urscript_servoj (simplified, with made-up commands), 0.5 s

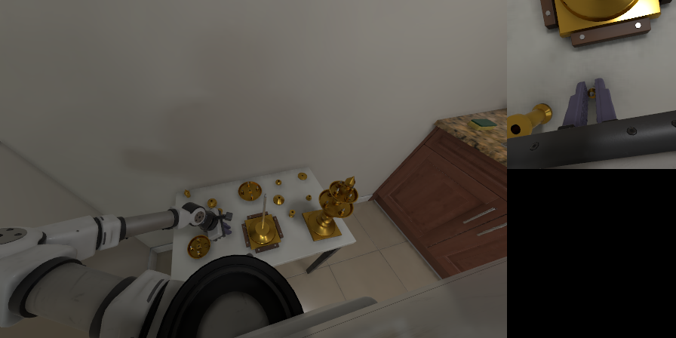R joints -69 100 134 126 87 28 45, 556 15 24, 2 -43 -90, -100 -4 0, 11. Torso joints 671. Base. Head -14 48. Camera 246 -19 741, 65 -16 -74, -25 -97 0
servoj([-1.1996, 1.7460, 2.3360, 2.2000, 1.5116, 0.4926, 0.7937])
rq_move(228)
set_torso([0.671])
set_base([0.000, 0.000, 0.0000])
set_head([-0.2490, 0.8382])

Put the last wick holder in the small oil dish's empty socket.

servoj([-1.3913, 1.8358, 2.2611, 2.3076, 1.5063, 0.4932, 0.6699])
rq_move(255)
set_base([0.000, 0.000, 0.0001])
